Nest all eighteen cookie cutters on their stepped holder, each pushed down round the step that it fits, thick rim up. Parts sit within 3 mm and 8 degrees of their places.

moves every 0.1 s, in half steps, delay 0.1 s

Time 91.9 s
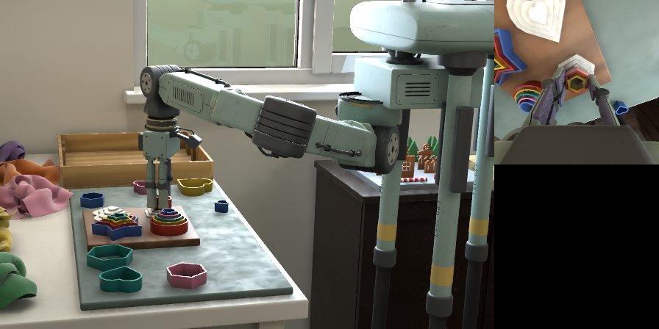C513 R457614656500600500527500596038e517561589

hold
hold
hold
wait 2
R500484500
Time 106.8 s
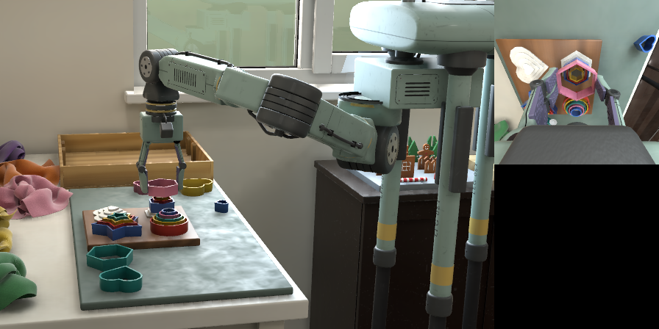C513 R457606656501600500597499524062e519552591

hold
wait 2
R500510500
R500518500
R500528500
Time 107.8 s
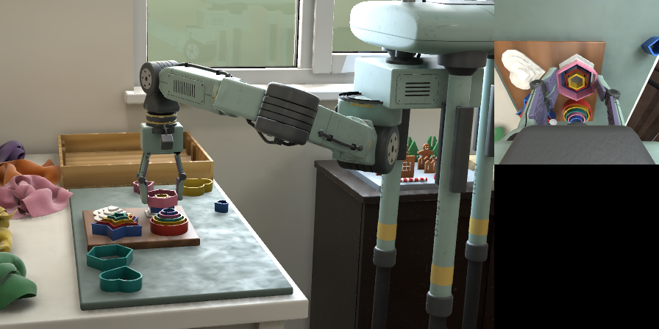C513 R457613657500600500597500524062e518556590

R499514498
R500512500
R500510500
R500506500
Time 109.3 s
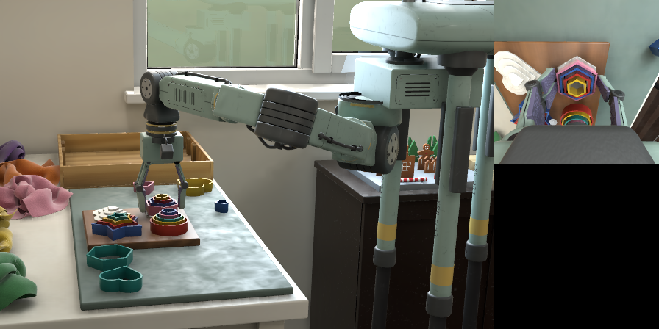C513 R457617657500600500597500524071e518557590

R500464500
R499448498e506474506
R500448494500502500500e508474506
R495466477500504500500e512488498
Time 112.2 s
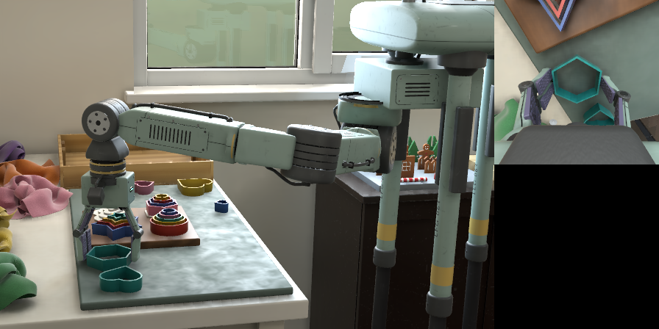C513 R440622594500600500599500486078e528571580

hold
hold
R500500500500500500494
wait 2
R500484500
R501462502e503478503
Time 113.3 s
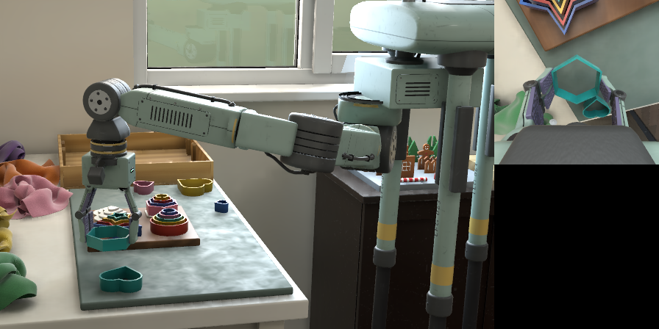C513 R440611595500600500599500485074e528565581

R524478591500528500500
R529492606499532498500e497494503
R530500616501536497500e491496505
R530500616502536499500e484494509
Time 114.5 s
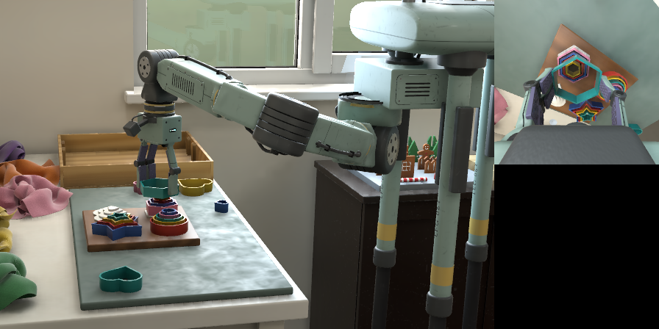C513 R457606655500600499570500429074e517560589

R501502502
hold
hold
hold
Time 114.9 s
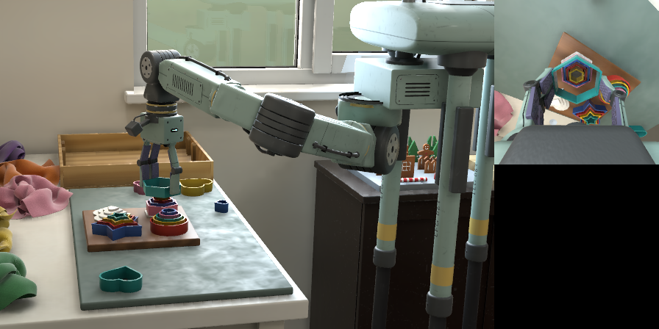C513 R457606656500600500569500428074e516561590

hold
R500510500
R500520500
R500532500
R500538500
R500538500e501514496
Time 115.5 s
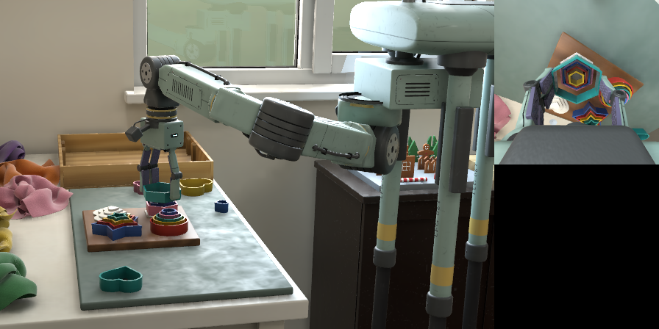C513 R457610656500600500569500428074e516563589

R500534500e501512496
R500524500e499508498
R500518500
R500512500
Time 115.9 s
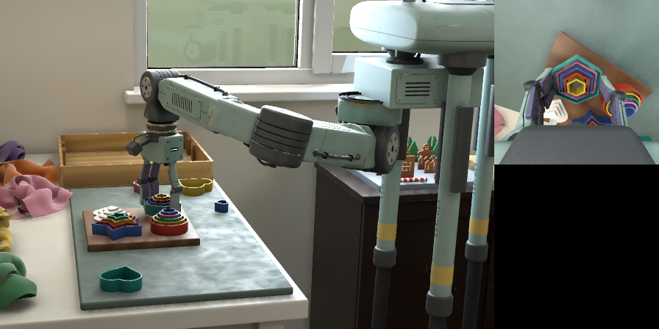C513 R457617657500600500569500428074e516566588

R500510500
hold
hold
R500502500500500500510
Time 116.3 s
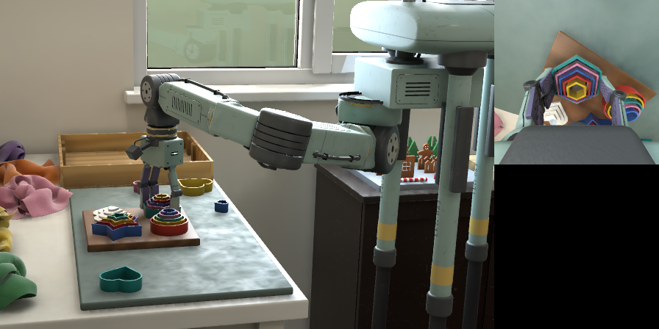C513 R457619657500600500569500428074e516566588

R500500500500500500509
hold
hold
hold
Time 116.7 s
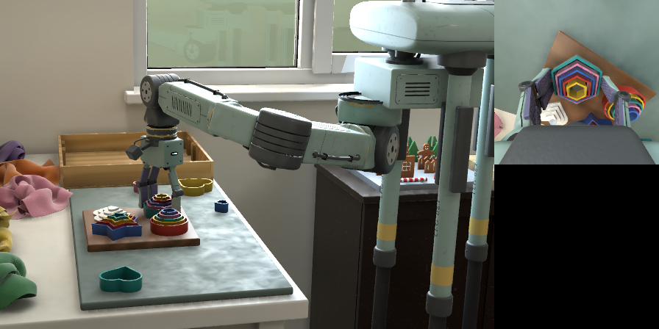C513 R457619657500600499569499428083e516566588

hold
hold
R500482500
R500462500
R500442500e504470505
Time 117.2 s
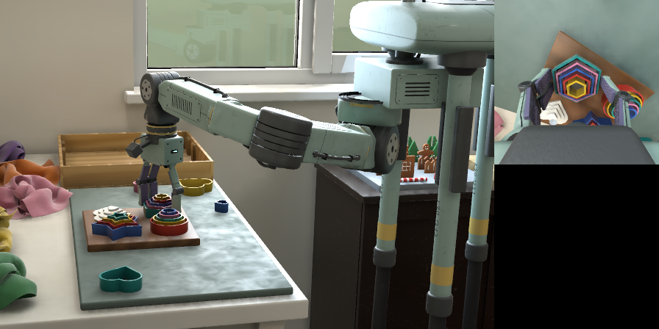C513 R457615656500600500569500428083e516565589

R503432501e504464507
R513450507500496500500e506472505
R527480519500492500460e507482502
R553498536500486500460e510486499
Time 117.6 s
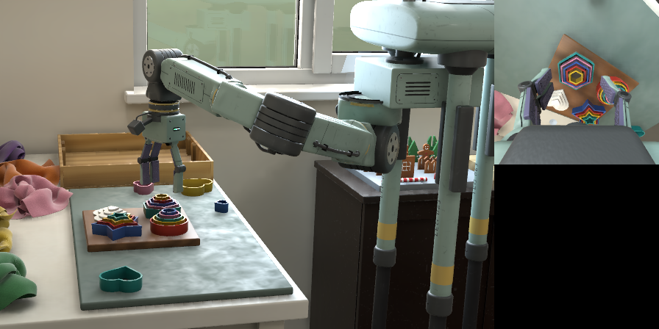C513 R460606658500600500571500430083e517559590

R574504550500482500460e512484498
R588514558500478500462e509482501
R590528560500476500500e505484503
R588542560501478497500e499488504
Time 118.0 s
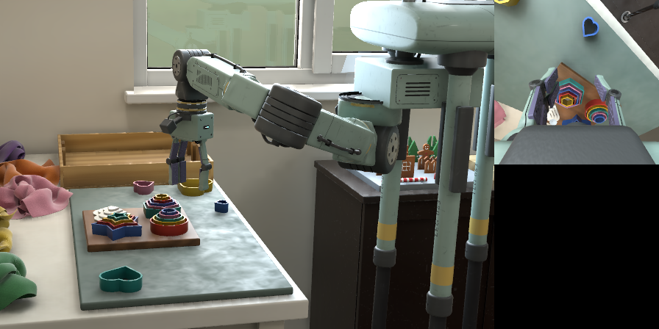C513 R477608669499600499580500441055e519556590

R577546553501480497500e492490509
R556536537501486497500
R531522520502492499500
R513510508
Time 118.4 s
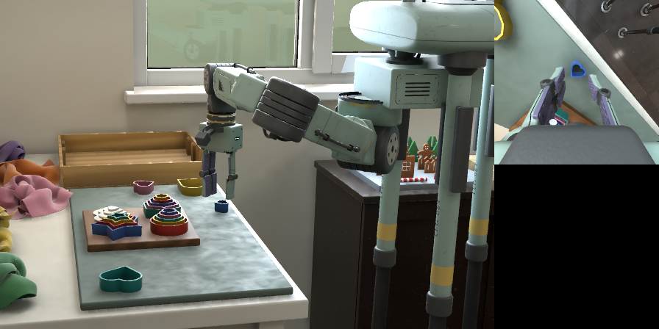C513 R488615676500600499586500449041e518554591

hold
hold
hold
hold
R498512501
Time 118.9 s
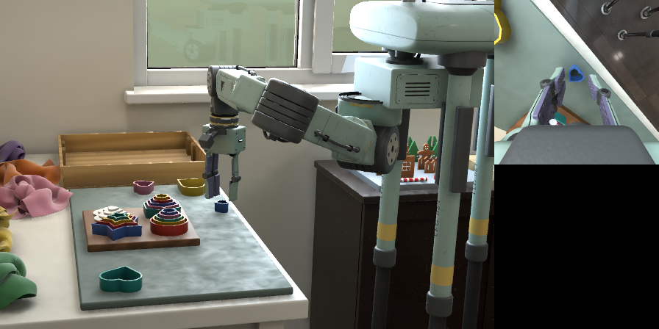C513 R489616677500600500586500449041e517555591

R498524501
R500528500
R500522500500500500482
R500516500
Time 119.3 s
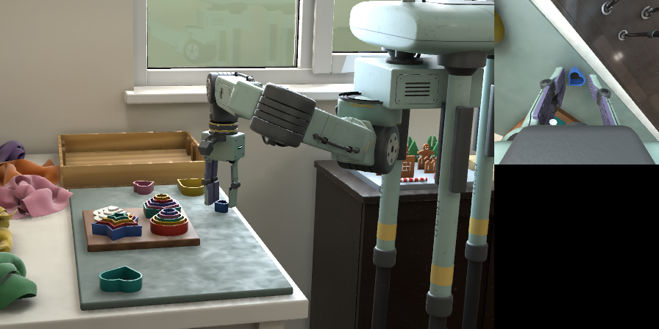C513 R489621677500600500586500450041e516557591

hold
hold
R500500500
hold
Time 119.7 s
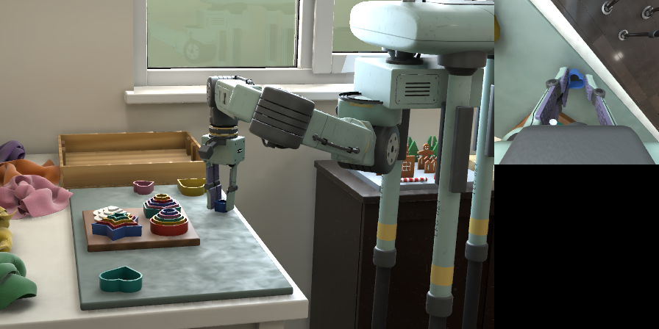C513 R489622677500600500586500450028e516557591

R500502500500500500494
R500500500
hold
R500500500
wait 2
R500482500e504488501
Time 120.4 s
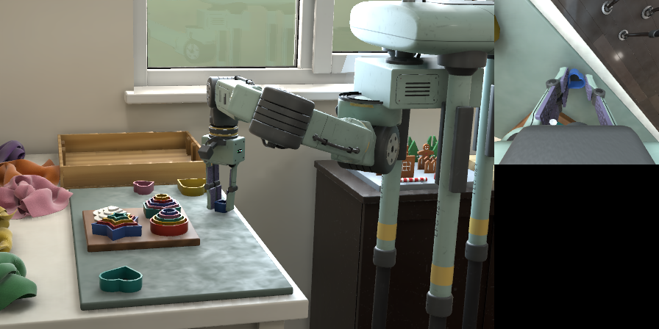C513 R489622677500600500586500450028e516558591

R500462500e509480501
R497436499500494500500e514470504
R491420497500486500500e512470505
R478428490500466500500e501492502
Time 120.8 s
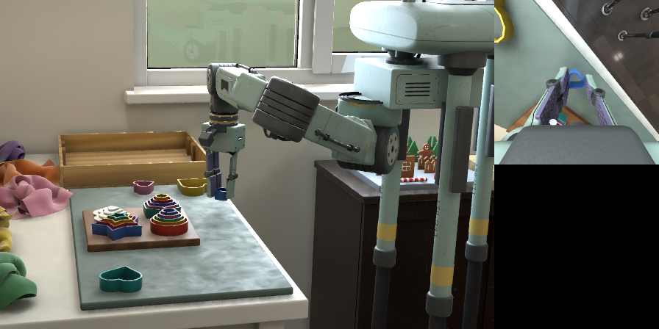C513 R488610677499600500588501453028e518552591

R465454484499446498500e499496503
R455480478499430498500
R450494476500422500500e499500503
R449500476500420500500e496506499
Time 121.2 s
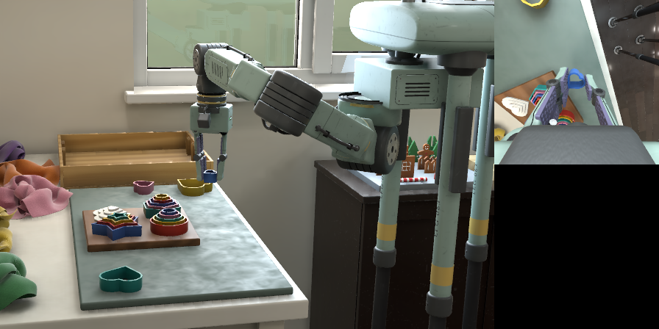C513 R481604674500600500599500489028e519551592

R449502476500420500500
R449500478498420501500e493500504
R452498480499422503500e490508503
R449500478501420502500e495496506
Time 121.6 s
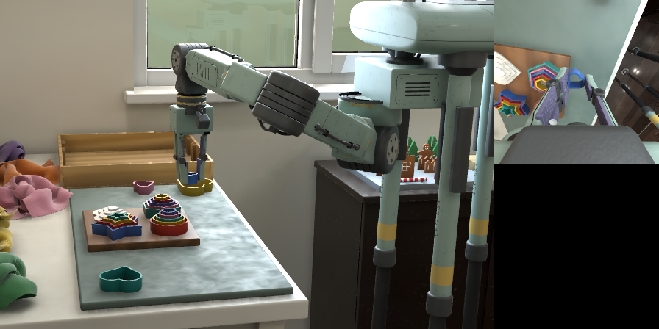C513 R471604669501600500589500545028e518552592

R449500476501420502500e493500504
R450500476500420500500e487510504
R451502478500422500500e488502508
R451502478500422500500e493486513
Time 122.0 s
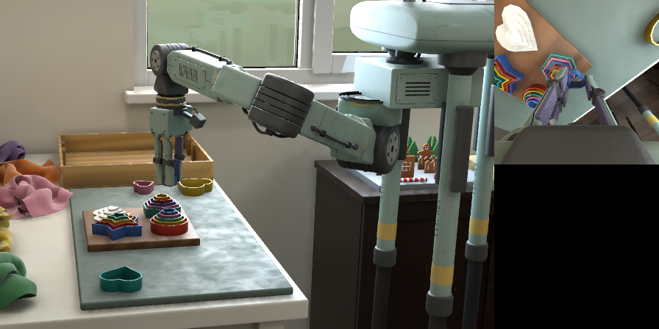C513 R459604664501600500545499589028e515553594

R449498478499420503500e488496510
R451498478499420503500e483512507
R449500476500420500500e484506509
R451502478500420500500e488490514
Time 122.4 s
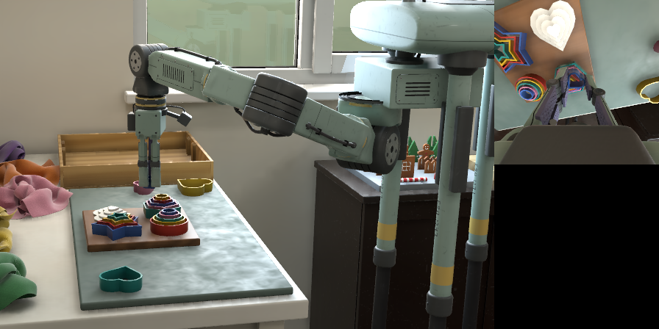C513 R450604660500600500497500600028e513553595

R449502478500420500500e490484516
R451510478499422503500e482510510
R449520476499422503500e477526507
R454530479501426502500e479524507
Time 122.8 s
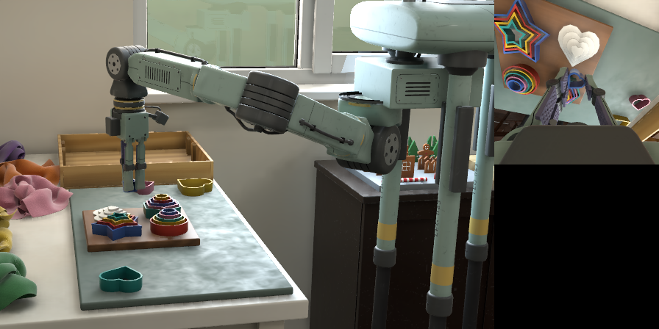C513 R440605655501600500444500583028e510552598

R459532482500434500500e484512509
R473524488500454500500e490504507
R485514492498476501500
R495506497499490503500
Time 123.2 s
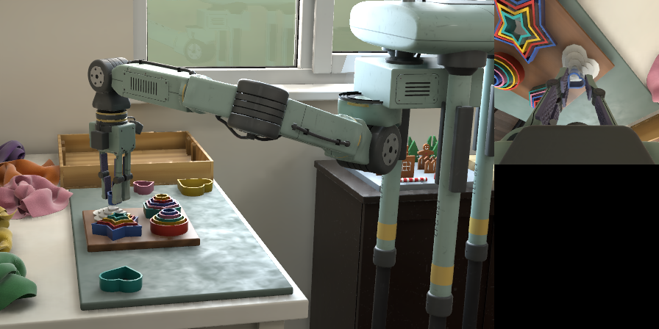C513 R432611652501600500415501553028e506556600

hold
R500500500
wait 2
R500502500
R502506499500502500500
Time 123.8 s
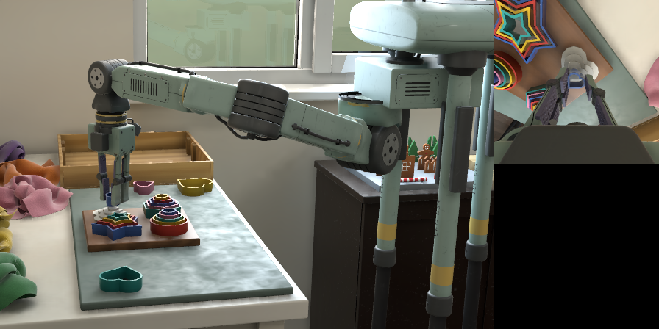C513 R432611652500600500414500552028e506556600

R502510499
R502512499
R500512500
R500512500
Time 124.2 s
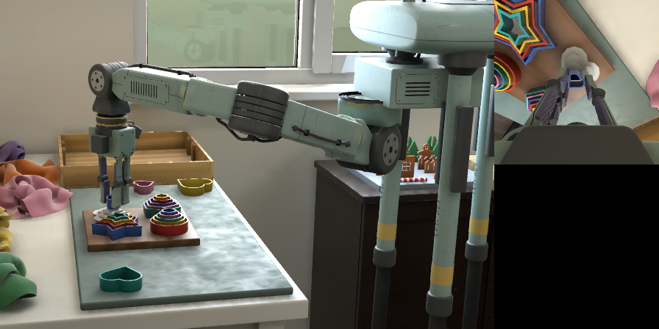C513 R432613652500600500415500553028e506556600

hold
hold
R500502500500500500510
R500500500500500500509
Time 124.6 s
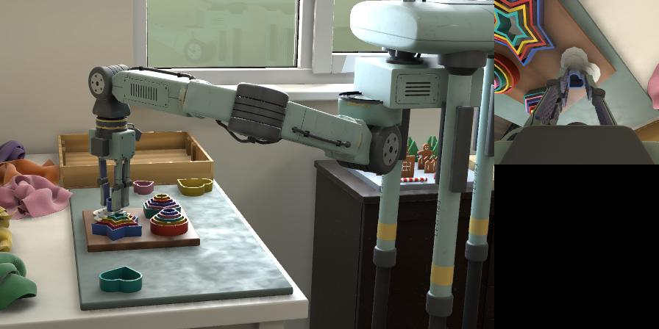C513 R432614652500600500415500553028e506557599

hold
hold
hold
hold
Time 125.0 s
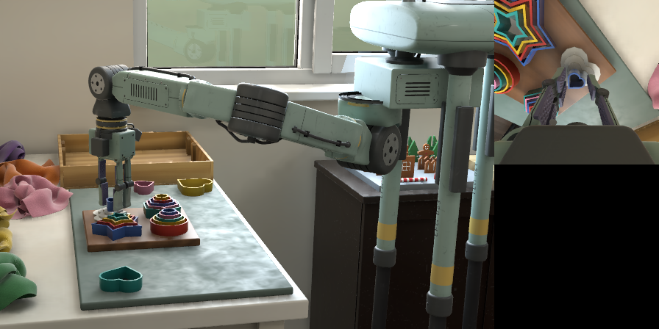C513 R432614652500600500415500553037e506557599

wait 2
R500486500
R501470502
R501462504
R502468512500502500500
R503480535500508500500e489484518
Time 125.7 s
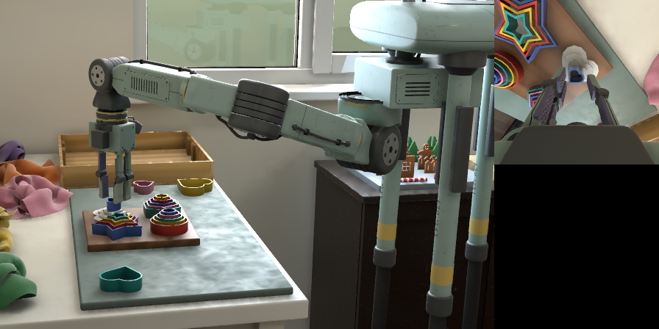C513 R432609652500600500415500553037e506555600

R505492563500512500527e479488527
R509498589500516500500e468494537
R512500605500520500500e460498546
R514500611500522500500e458496553
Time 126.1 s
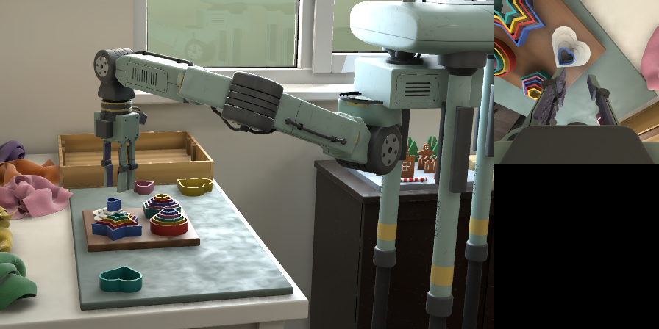C513 R433607663500600500419500559040e502553605

R514502613500522500500e457498557
R513502613502522499500e457500562
R512502612502522499500e458502566
R512512612502520499500e458508568
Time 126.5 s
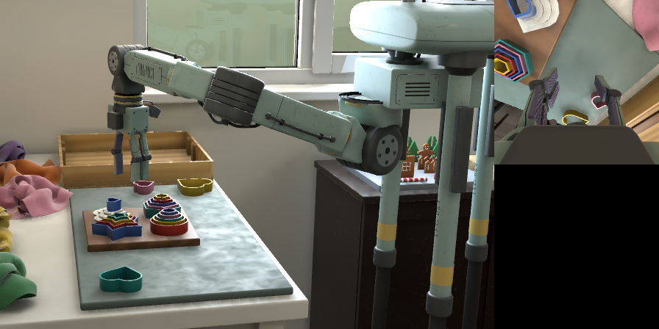C513 R436607686500600500429500571064e494553617

R513526607500520500500e461512569
R509538589500518500500e467518556
R507542563501512502500e477520539
R505534536503506501500e486516521
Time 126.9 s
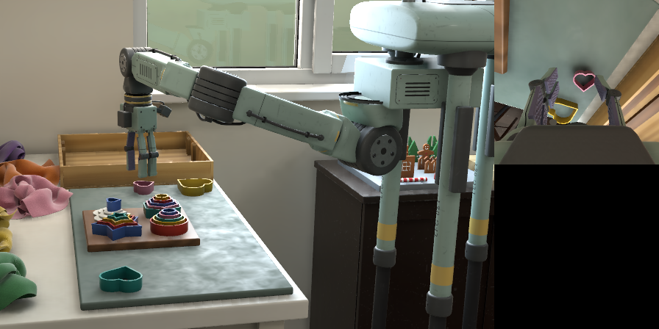C513 R439611707500600499440501580064e486555631

R502520514
hold
R500502500
hold
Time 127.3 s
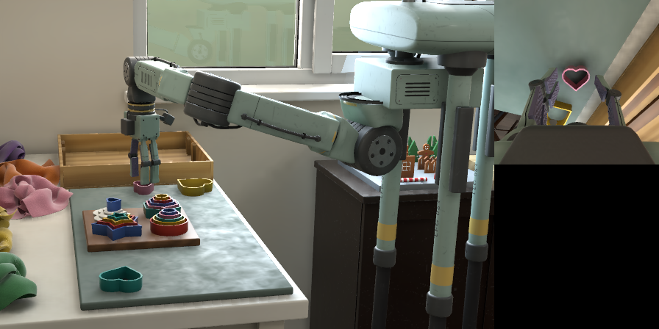C513 R440616712500600500442500581064e484557633

hold
hold
R499512498
R499524498
R499528498
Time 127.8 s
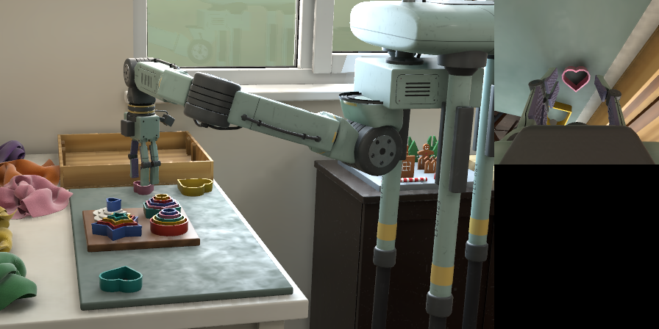C513 R440619712500600500442500581064e484558633

R500522500500500500482
R500514500
R500508500
hold
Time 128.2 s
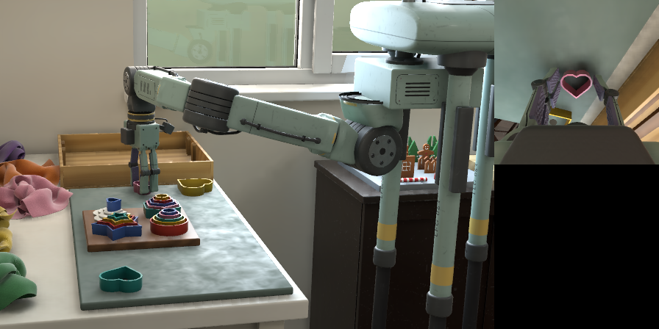C513 R439622712500600500442500581055e483560633

hold
hold
R500502500500500500494
hold
hold
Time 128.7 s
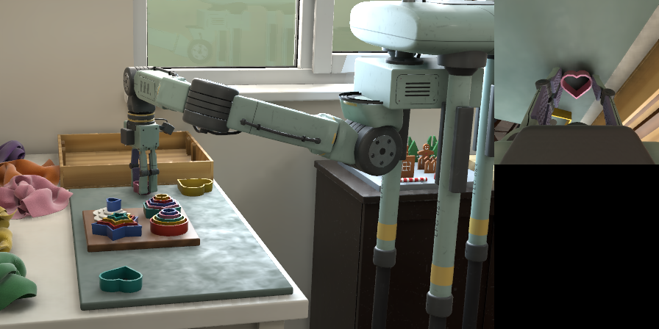C513 R439622712500600500442500581050e483560633

R500484500
R500462500
R499434498e510464505
R498420488500502500500
